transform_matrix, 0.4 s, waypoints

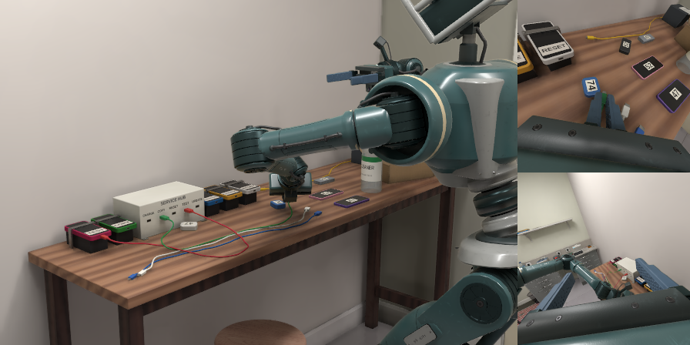R 410 -73 371, 38 92 -7, 92 -38 -5, 110. L 537 -7 40, 54 -57 -62, -72 -70 2, 9. Base. Camera -688 1432 599, 66 -71 -25, -73 -68 0
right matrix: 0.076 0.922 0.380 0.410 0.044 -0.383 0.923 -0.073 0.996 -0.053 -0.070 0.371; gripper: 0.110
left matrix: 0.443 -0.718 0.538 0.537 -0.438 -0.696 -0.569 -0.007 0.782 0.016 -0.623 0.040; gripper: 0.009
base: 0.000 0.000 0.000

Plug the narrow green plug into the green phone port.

right matrix: 0.076 0.922 0.380 0.410 0.044 -0.384 0.922 -0.073 0.996 -0.053 -0.070 0.372
left matrix: 0.548 -0.491 0.678 0.546 -0.293 -0.871 -0.394 0.144 0.784 0.018 -0.621 0.088; gripper: 0.000
